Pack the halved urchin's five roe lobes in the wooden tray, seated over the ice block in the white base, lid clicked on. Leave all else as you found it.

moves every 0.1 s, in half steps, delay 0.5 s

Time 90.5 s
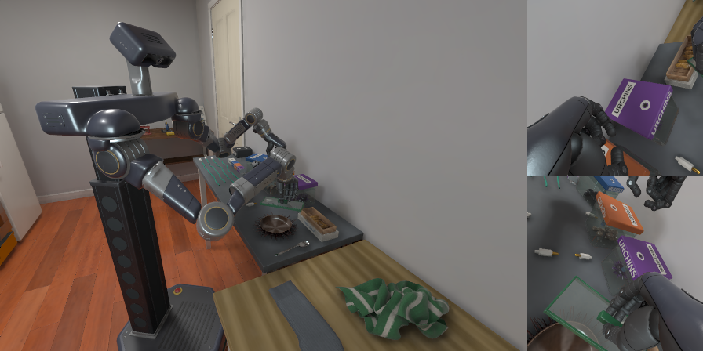C522 R526610463500600501536499593008t516535624i521558626m504557626r487551622l472553609e469586384 L518590521500600500401500513006t517468606i518437608m506457574r490460566l479461559e444585564

R579512490500552498500
R547522493500532498500
R512528497
R496520498i499493497
hold
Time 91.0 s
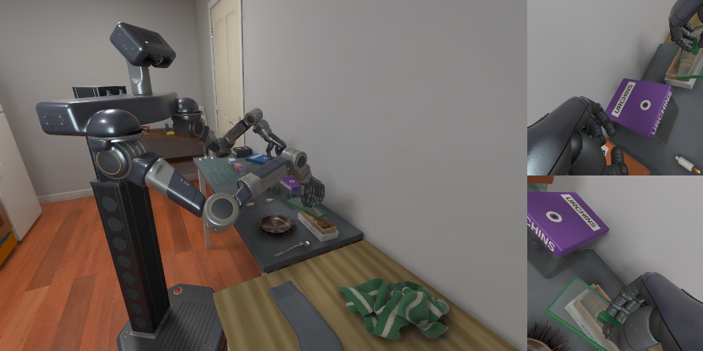C522 R550611457500600500582500557008t516535624i521558626m504557626r487551622l472553609e474580390 L518590521500600500401500513006t517468606i518437608m506457574r490460566l479461559e444585564

hold
hold
hold
hold
R500500498500500502500
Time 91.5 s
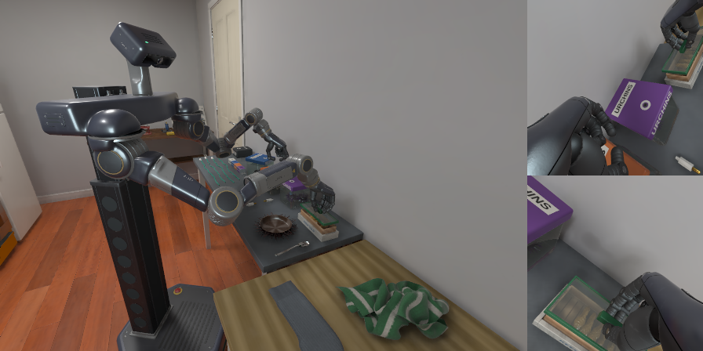C522 R557616456501600500590499545008t516535624i521558625m504557626r487551622l472553609e475580393 L518590521500600500401500513006t517468606i518437608m506457574r490460566l479461559e444585564

R504504496500500506500
R506504496499500508500
R504506496500500506500
R502506496500500504500
R500508498 L496498498
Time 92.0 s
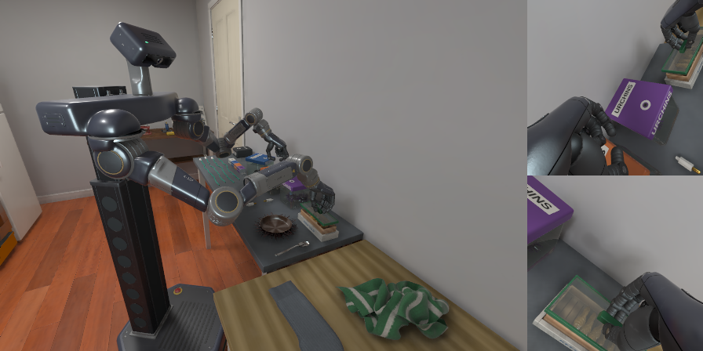C522 R557616456500600500589500545008t516535624i521558625m504557626r487551622l472553609e475580394 L518590521500600500401500513006t517468606i518437608m506457574r490460566l479461559e444585564

R498510498
R496508500
R492502501
R490500501
R488498501
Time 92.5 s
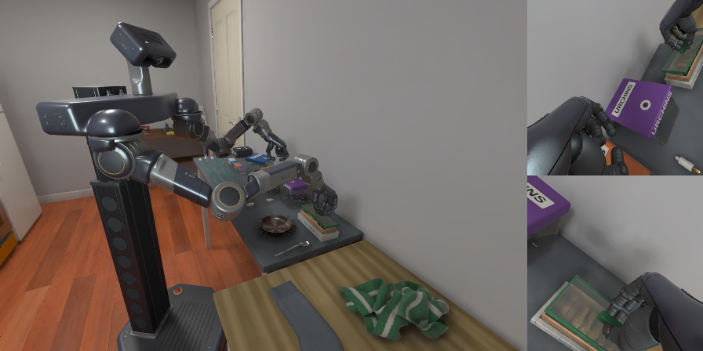C522 R558618455495600499589505545008t516535624i521558625m504557626r487551622l472553609e476577396 L518590521500600500401500513006t517468606i518437608m506457574r490460566l479461559e444585564

R488500501500500498500
R492504499500500494500
R494506498501500492500
R496508498501500492500
R498510498501500492500
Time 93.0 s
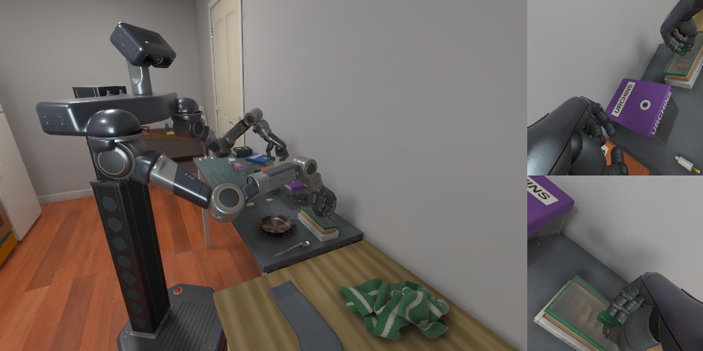C522 R557619456495600499589505545008t516535624i521558625m504557626r487551622l472553609e475579396 L518590521500600500401500513006t517468606i518437608m506457574r490460566l479461559e444585564

hold
hold
hold
R496506498
R496508498
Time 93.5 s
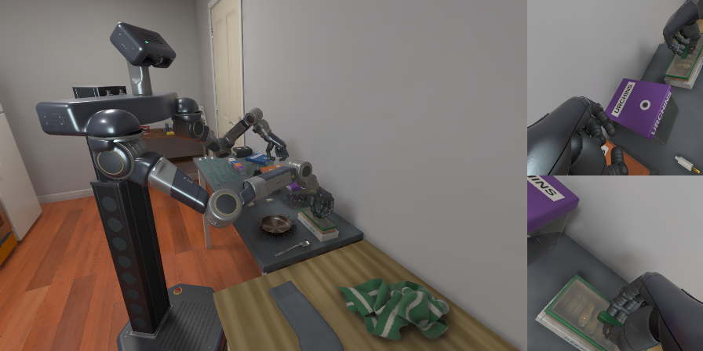C522 R556621456502600500589498545007t516535624i521557625m504557625r488551622l472553609e473583394 L517590521500600500401500513006t517468606i518437608m506457574r490460566l479461559e444585564

R498512498
R498516498
R496520498
R496526498
R498530498
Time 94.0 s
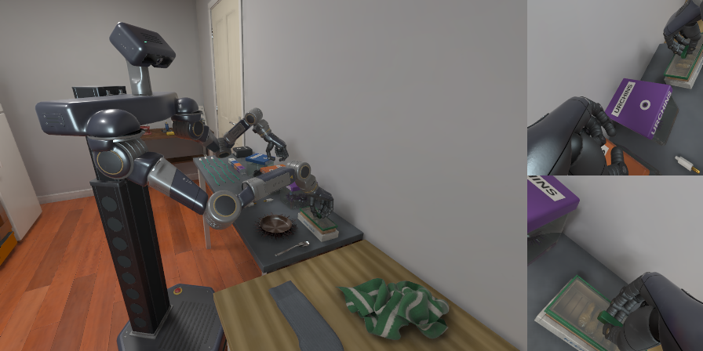C522 R556621456503600500589498545007t516535624i521557625m504557625r488551622l472553609e473583393 L517590521500600500401500513006t517468606i518437608m506457574r490460566l479461559e444585564

R496534498
R496538498
R498544498
R496548498
R502502500500500500500 L504502500
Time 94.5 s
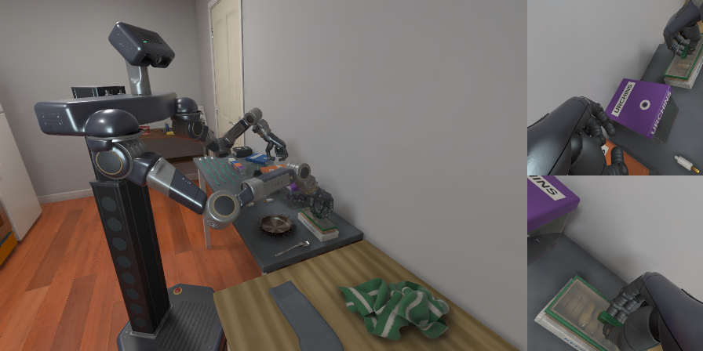C522 R556622456503600500589497545007t515535624i520557625m504557625r488551622l472553609e473583394 L517589521500600500401500513006t517468606i518437608m506457574r490460566l479461559e444585564

hold
hold
hold
Ri500495499
R496504498
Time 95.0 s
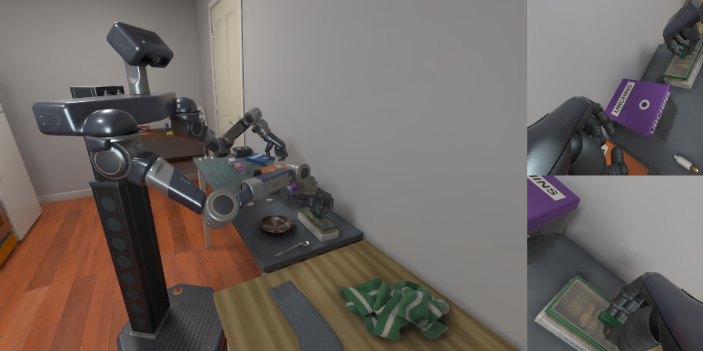C522 R556621456503600500589498545008t515535624i520558625m504557625r487551622l472553609e473583394 L517590521500600500401500513006t517468606i518437608m506457574r490460566l479461559e444586564

Rt500510497
Rt500504499i500498499m500498499
R496502498t500499500i500501500m500501500l500501500
R496500498t500498500i500502500m500502500r500502500l500502500
R498498498t500497500i500503500m500503500r500504500l500504500
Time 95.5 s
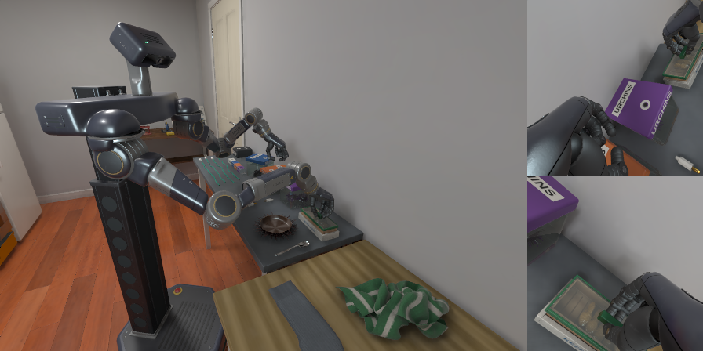C522 R557622457504600500589497545008t516535624i521558626m504557625r487551622l472553609e473583394 L518590521500600500401500513006t517468606i518437608m506457574r490460566l479461559e444585564

R496488498t500496500i500504500m500504500r500504500l500505500
R494472498t500493500i500506500m500507500r500513500l500510500
R484446493t500495500r500511500
R469424486l500509500
R449418478r500504500
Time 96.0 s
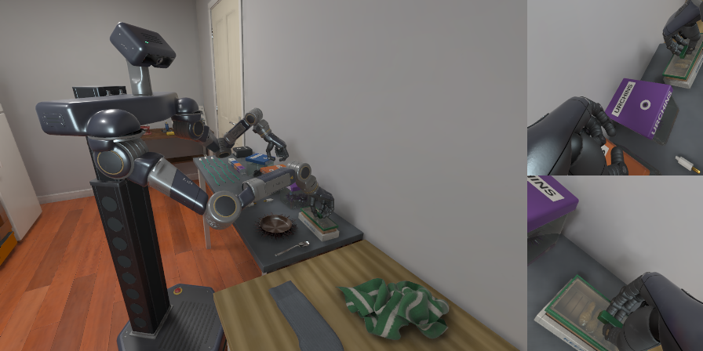C522 R557621456503600500589497545012t516533624i521560626m504559626r488552622l472555609e473583394 L518590521500600500401500513006t517468606i518437608m506457574r490460566l479461559e444586564

R432424473e495496458
R426430470
R428434471
R444450478
R463466485
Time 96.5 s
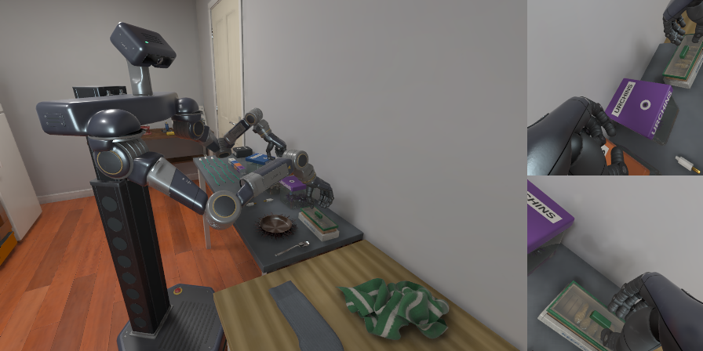C522 R551606454504600500589496545024t515527624i521566626m504566626r487565622l472568609e473582389 L518590521500600500401500513006t517468606i518437608m506457574r490460566l479461559e444585564

R481482493
R492494497
R496498498
hold
hold
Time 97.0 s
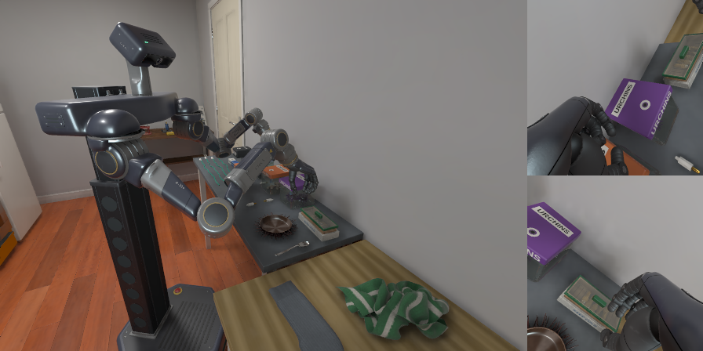C522 R535591448504600501589496545025t515527624i521566626m504566626r487567622l472569609e471581381 L518590521500600500401500513006t517468606i518437608m506457574r490460566l479461559e444586564

hold
hold
hold
hold
hold
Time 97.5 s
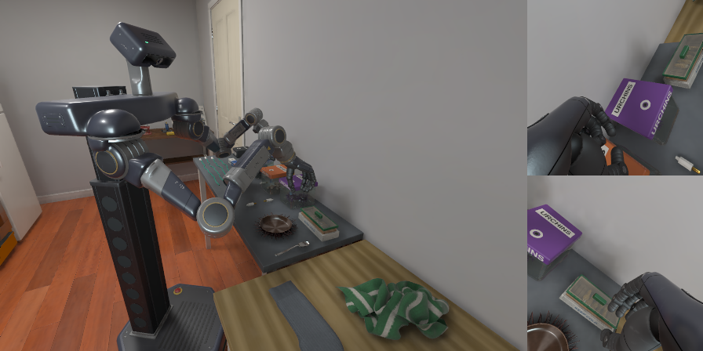C522 R534590448503600500589497545025t515527624i521566626m504566626r487567622l472569609e472581380 L518590521500600500401500513006t517468606i518437608m506457574r490460566l479461559e444586564

hold
hold
hold
hold
hold
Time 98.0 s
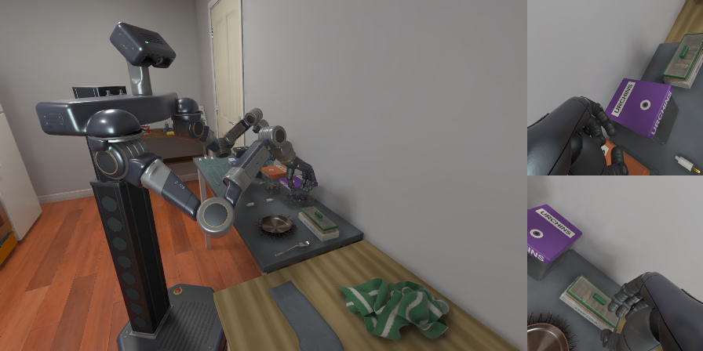C522 R534590448503600500589497545025t515527624i521566626m504566626r487567622l472569609e472581380 L518590521500600500401500513006t517468606i518437608m506457574r490460566l479461559e444586564

hold
hold
hold
hold
hold
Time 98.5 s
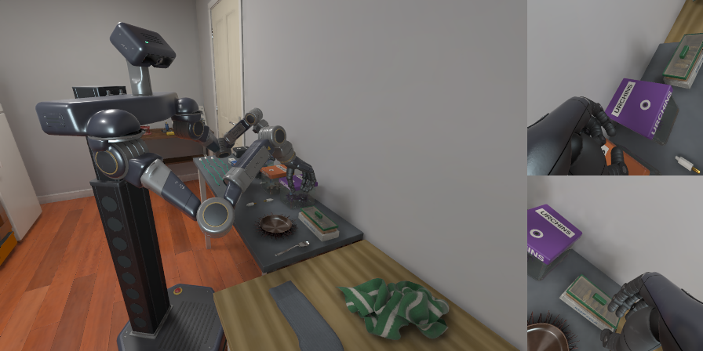C522 R534590448503600500589497545025t515527624i521566626m504566626r487567622l472569609e472581380 L518590521500600500401500513006t517468606i518437608m506457574r490460566l479461559e444586564

hold
hold
hold
hold
hold
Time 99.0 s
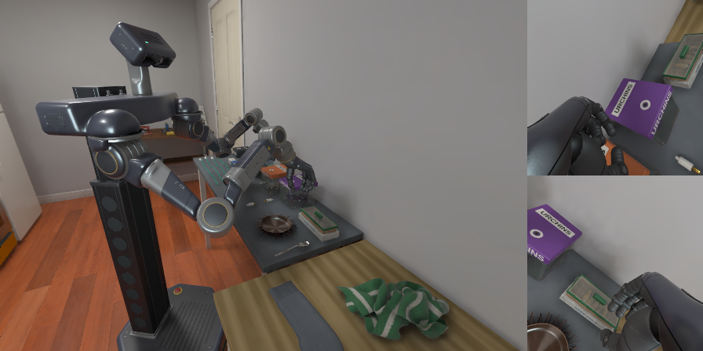C522 R534590448503600500589497545025t515527624i521566626m504566626r487567622l472569609e472581380 L518590521500600500401500513006t517468606i518437608m506457574r490460566l479461559e444586564

done
